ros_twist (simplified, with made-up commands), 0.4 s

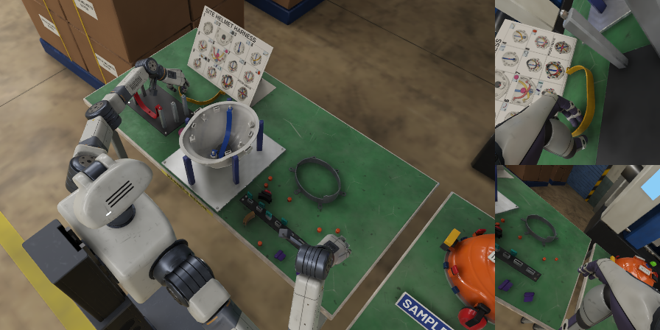R 389 -414 1010, 0 0 -100, 100 0 0, 96, tips 15 -12 123, 21 106 124, 4 106 125, -13 107 122, -28 104 102. L 674 579 779, 22 26 -94, -75 66 0, 22, tips 15 -29 124, 23 -66 125, 7 -65 126, -10 -40 66, -21 -39 59. Base. Camera -73 -557 2113, 41 39 -83, 69 -73 0

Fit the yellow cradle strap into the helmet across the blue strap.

right_twist: {linear: {x: 0.000, y: 0.000, z: 0.000}, angular: {x: 0.00, y: 0.00, z: 0.00}}
right_gripper: {position: 0.096}
right_thumb: {thumb_x: 0.000, thumb_y: 0.000, thumb_z: 0.000}
right_index: {index_x: 0.000, index_y: 0.000, index_z: 0.000}
right_middle: {middle_x: 0.000, middle_y: 0.000, middle_z: 0.000}
right_ring: {ring_x: 0.000, ring_y: 0.000, ring_z: 0.000}
right_little: {little_x: 0.000, little_y: 0.000, little_z: 0.000}
left_twist: {linear: {x: 0.000, y: 0.000, z: 0.000}, angular: {x: 0.00, y: 0.00, z: 0.00}}
left_gripper: {position: 0.009}
left_thumb: {thumb_x: 0.000, thumb_y: -0.018, thumb_z: 0.000}
left_index: {index_x: -0.002, index_y: 0.020, index_z: -0.002}
left_middle: {middle_x: 0.000, middle_y: 0.021, middle_z: 0.000}
left_ring: {ring_x: 0.000, ring_y: 0.000, ring_z: 0.000}
left_little: {little_x: 0.000, little_y: 0.000, little_z: 0.000}
cmd_vel: {linear: {x: 0.000, y: 0.000}, angular: {z: 0.000}}
